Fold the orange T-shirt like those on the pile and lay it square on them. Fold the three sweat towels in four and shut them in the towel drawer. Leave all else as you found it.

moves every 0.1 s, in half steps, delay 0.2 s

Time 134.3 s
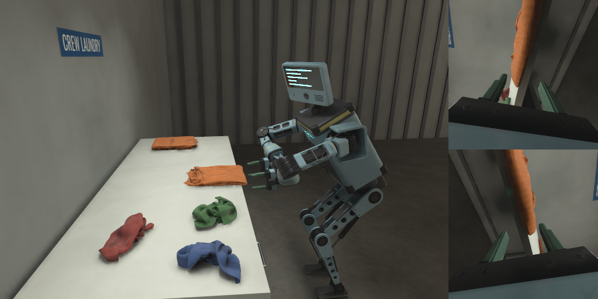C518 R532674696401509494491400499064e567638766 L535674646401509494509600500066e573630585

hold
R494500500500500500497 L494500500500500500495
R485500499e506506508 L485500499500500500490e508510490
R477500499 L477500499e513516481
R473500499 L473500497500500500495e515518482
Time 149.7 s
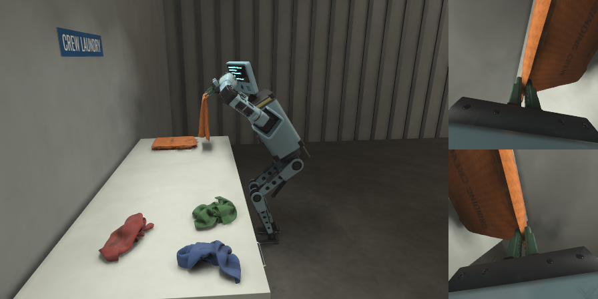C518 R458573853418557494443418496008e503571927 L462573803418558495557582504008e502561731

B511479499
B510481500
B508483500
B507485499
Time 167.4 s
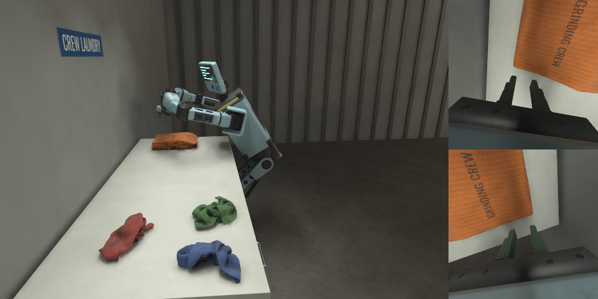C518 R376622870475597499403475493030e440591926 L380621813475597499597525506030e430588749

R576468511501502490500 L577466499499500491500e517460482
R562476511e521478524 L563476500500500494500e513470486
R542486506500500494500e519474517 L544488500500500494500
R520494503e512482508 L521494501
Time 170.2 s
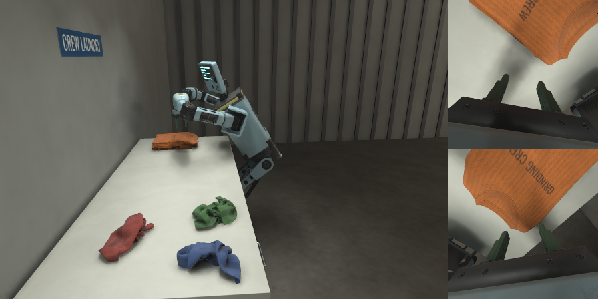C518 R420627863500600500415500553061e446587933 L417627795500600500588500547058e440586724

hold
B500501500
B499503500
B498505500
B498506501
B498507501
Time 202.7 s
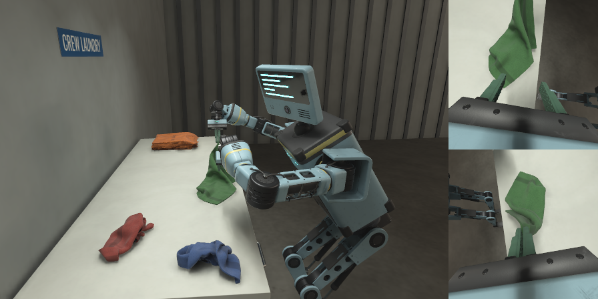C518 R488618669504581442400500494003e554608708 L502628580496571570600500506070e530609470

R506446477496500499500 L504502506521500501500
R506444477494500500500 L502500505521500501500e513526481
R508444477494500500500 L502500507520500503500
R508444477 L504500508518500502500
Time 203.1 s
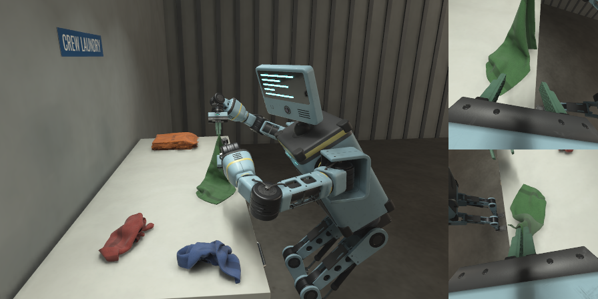C518 R490606664504579439400500494003e551605706 L503628581495559581600500506070e532615466

R508444477496500499500 L504502508517500499500
R506442477494500500500 L504502508519500500500
R507444479 L504500508518500502500
R507444479496500499500e484470484 L502500507518500502500
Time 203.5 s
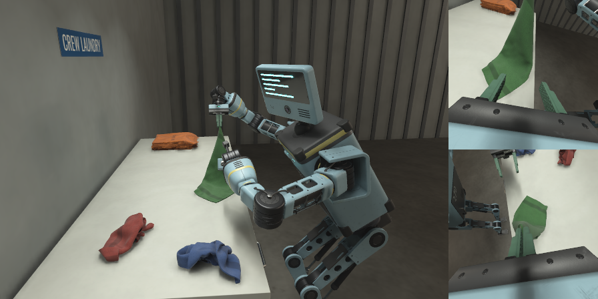C518 R491593659504577436400500494003e546601703 L503629583495547588600500506070e534622465

R507442479496500499500e492462487 L503502510518500502500
R507442479496500501500e496460488 L503502510517500499500
R507442479496500501500e496460486 L503500510517500499500
R508444482494500498500e493464483 L503502510518500502500
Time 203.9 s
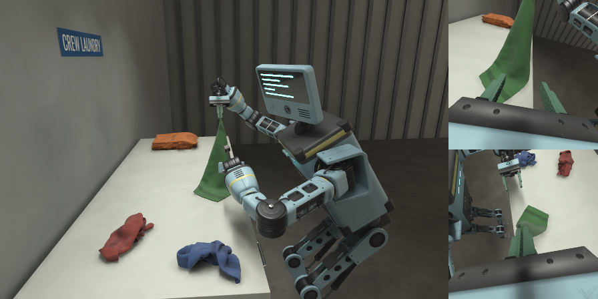C518 R493580654504575434400500494003e544593700 L504629585494534594600500506070e536629464

R508444482e498458482 L503502510518500502500
R506442481496500501500e501454484 L501502511517500499500
R507440479496500501500e502454482 L501500511519500500500
R508446482496500501500e504456482 L501502509518500502500
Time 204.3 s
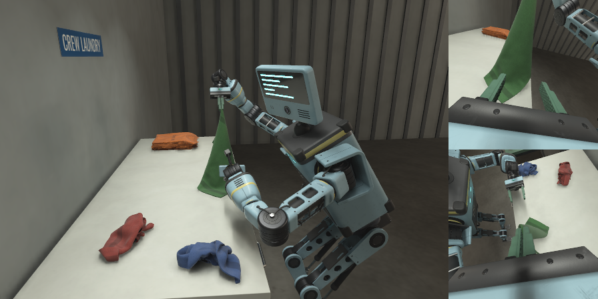C518 R495568650505573432400501494003e543583696 L505629587494521598600500506070e538637465

R506458487e505464485 L502504507512500502500
R504470493498500499500e504474489 L500502506508498501500
R501484496498500499500
L500500500503500499500
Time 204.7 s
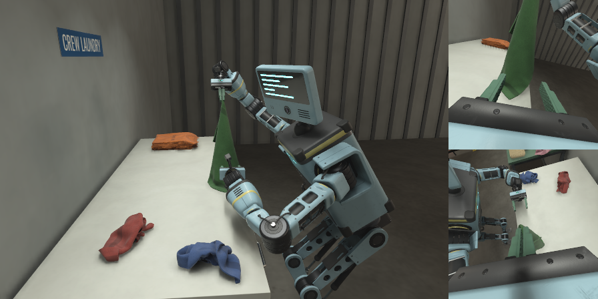C518 R496557646504571430400500494003e544575692 L505630589494510599600500506070e541644467

hold
hold
hold
hold
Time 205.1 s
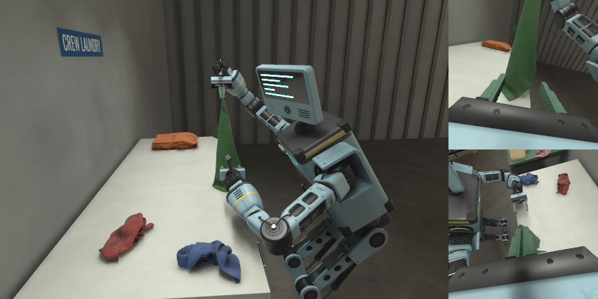C518 R496556646505571429400500494003e544575692 L505630589494508599600500506070e541645467

hold
hold
hold
hold
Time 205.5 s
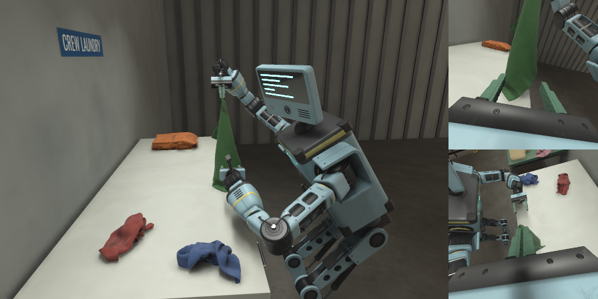C518 R496556646505571430400500494003e544575692 L505630589494509599600500506070e541645467

hold
hold
hold
hold
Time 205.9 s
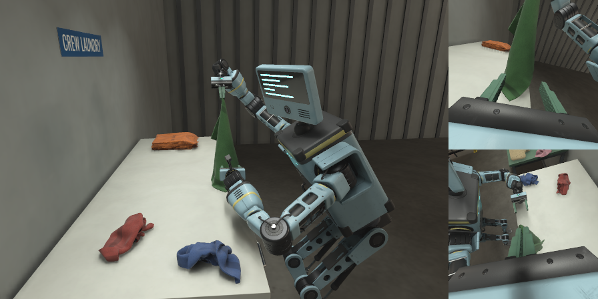C518 R496556646505571430400500494003e544575692 L505630589494509599600500506070e541645467

hold
hold
hold
B499499500
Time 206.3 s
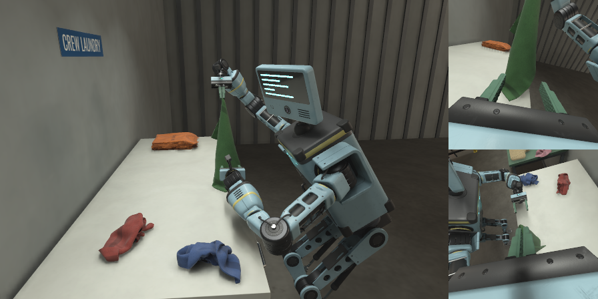C518 R496556646505571430400500494003e544575692 L505630589494509599600500506070e541645467

B496496500
B492492499
B487487499
B482483499
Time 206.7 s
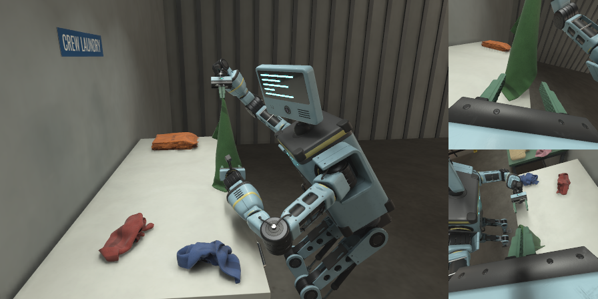C518 R497556647505571430400500494003e545575694 L505630590494508599600499506070e542645469

B478480499
B475476498
B472473498
R501500503 B469470498
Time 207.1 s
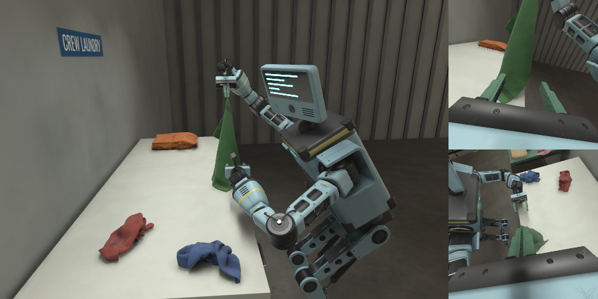C518 R505556656504571430400500494003e554575704 L513630599494508599600500506070e550645479

B466468498
B464466498
B463465498
B462464498
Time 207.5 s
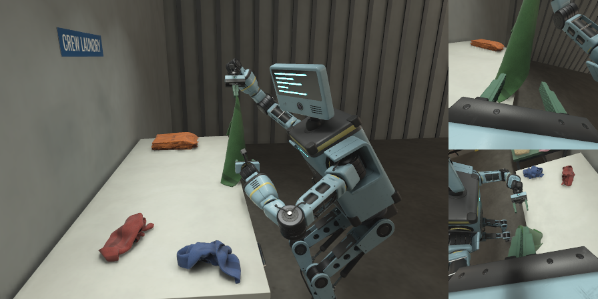C518 R519556672504571429400500495003e569575720 L527630615495509599600500505070e563645495

B462463497
B461463497
B461464498
B463465498
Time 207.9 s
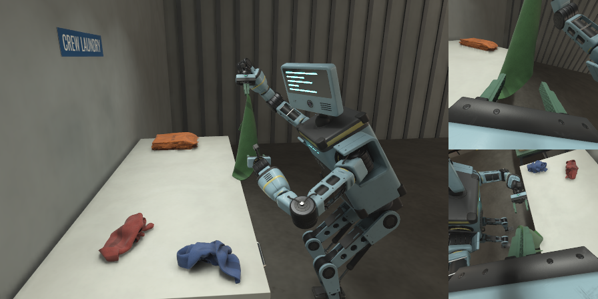C518 R535556690503571429400500495003e586575738 L543630633495509600600500505070e578645513

B465466498
B466468498
B468470498
B472473498
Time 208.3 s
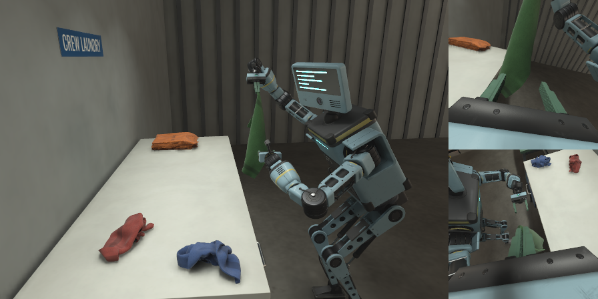C518 R551556708503571429400500496003e601575755 L558630650496509600600500504070e593645530

B475476498
B479480499
B483483499
B487487499
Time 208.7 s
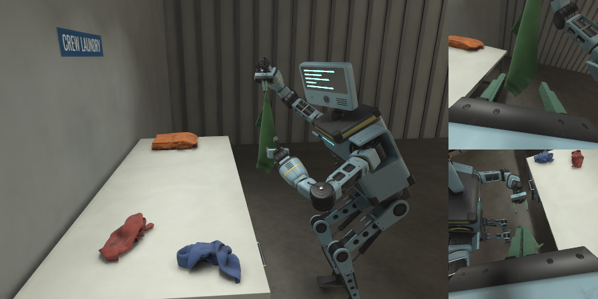C518 R563556721502571429400500497003e613575766 L570630663497509600600500503070e603645542

B491492499
B496496500
L499500497
hold
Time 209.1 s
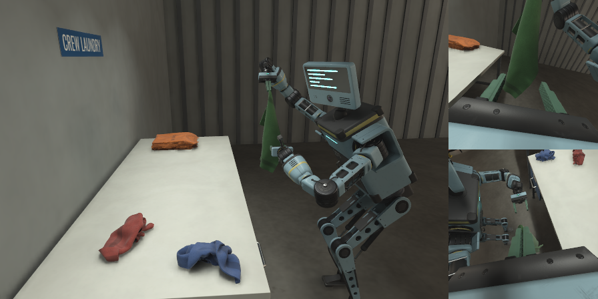C518 R568556727502571429400500497003e617575771 L575630669497509600600500503070e607645546

hold
hold
hold
hold
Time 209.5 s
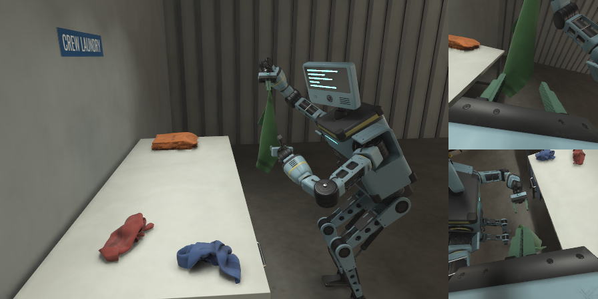C518 R568556726502571429400500497003e617575771 L574630669497509600600500503070e607645546

hold
hold
hold
hold
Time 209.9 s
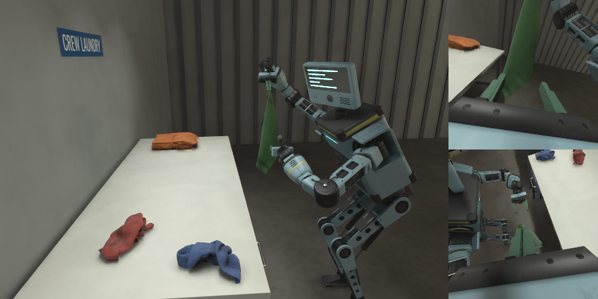C518 R568556726502571429400500497003e617575771 L574630669497509600600500503070e607645546

hold
hold
hold
hold
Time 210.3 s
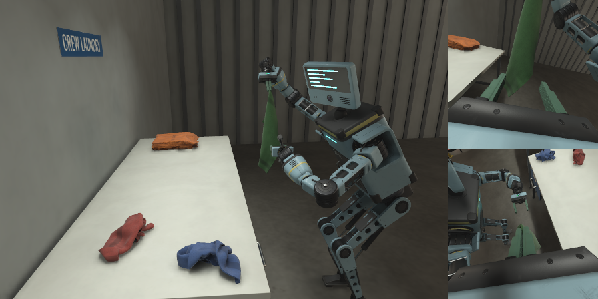C518 R568556726502571429400500497003e617575771 L574630669497509600600500503070e607645546

hold
hold
hold
hold
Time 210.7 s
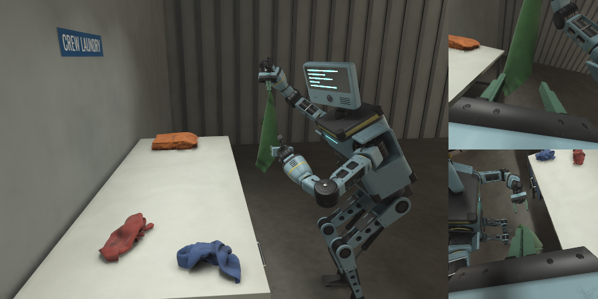C518 R568556726502571429400500497003e617575771 L574630669497509600600500503070e607645546

hold
hold
hold
hold
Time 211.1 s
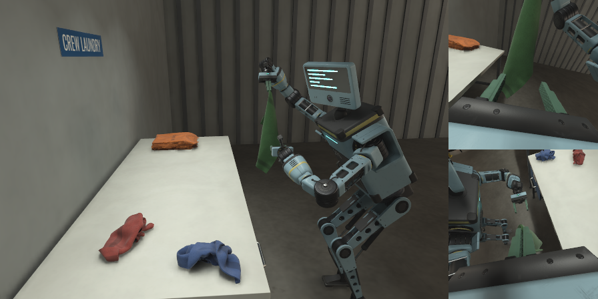C518 R568556726502571429400500497003e617575771 L574630669497509600600500503070e607645546

hold
hold
hold
hold
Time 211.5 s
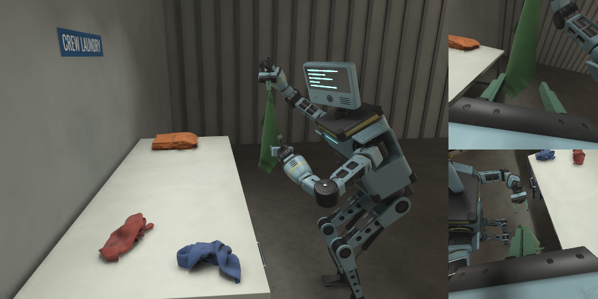C518 R568556726502571429400500497003e617575771 L574630669497509600600500503070e607645546

hold
hold
hold
hold
